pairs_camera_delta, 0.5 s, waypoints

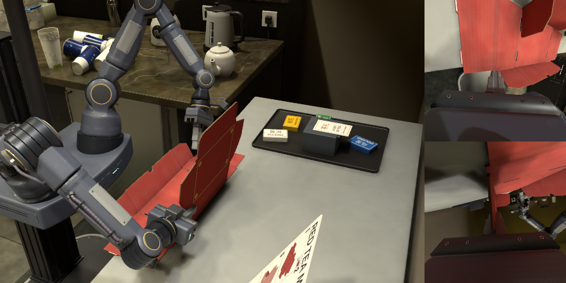R -56 174 1130, 42 -25 87, -88 -35 33, 3. L -55 16 1469, -11 99 -8, -44 -12 -89, 0. Base. Camera 796, -3 -86 -51

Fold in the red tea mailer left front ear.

R: position x=+0 y=+0 z=+0 rotation rx=-0.2 ry=-0.1 rz=+0.4 grip=-2 | L: position x=-26 y=+16 z=-43 rotation rx=+1.7 ry=+0.1 rz=-0.8 grip=+1 | base forward=+0 left=+0 turn_left=+0.0
